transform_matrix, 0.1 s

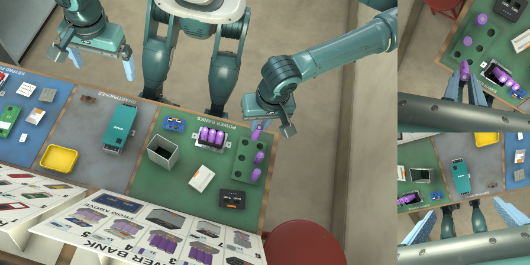R 405 -94 251, 0 0 -100, 0 -100 0, 110. L 374 271 115, 0 0 -100, 34 -94 0, 17. Base. Camera 775 196 815, -44 -8 -90, -26 97 4
right matrix: 1.000 0.000 0.000 0.405 0.000 -1.000 -0.001 -0.094 0.000 0.001 -1.000 0.251; gripper: 0.110
left matrix: 0.939 0.343 -0.003 0.374 0.343 -0.939 0.003 0.271 -0.002 -0.004 -1.000 0.115; gripper: 0.017
base: 0.000 0.000 0.000

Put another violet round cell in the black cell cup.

right matrix: 1.000 0.000 0.000 0.406 0.000 -1.000 0.000 -0.094 0.000 0.000 -1.000 0.252
left matrix: 0.976 0.218 -0.003 0.374 0.218 -0.976 0.003 0.234 -0.002 -0.004 -1.000 0.117; gripper: 0.010
